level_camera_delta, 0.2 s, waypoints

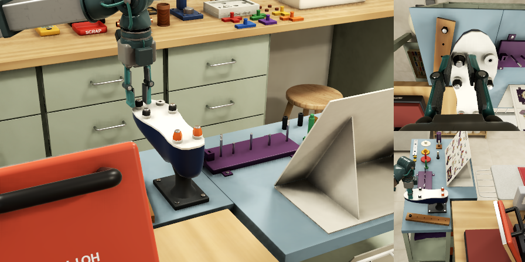R -125 497 1183, 0 100 0, 87 0 50, 26. Base. Camera 667, 0 44 90, 100 -1 0

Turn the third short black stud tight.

R500500500500498500500 B500500500
